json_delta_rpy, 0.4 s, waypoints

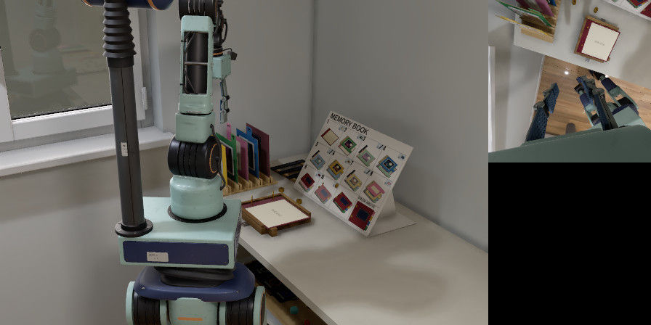R 445 7 347, 0 0 -100, -41 -91 0, 56. Base. Camera -1437 -246 954, 92 8 -37, 8 -100 -1

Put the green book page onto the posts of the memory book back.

{"arm": {"position": {"x": 38.7, "y": 4.8, "z": -12.3}, "rotation": {"roll": 0.2, "pitch": -0.6, "yaw": -26.9}, "grip": 0.19}}
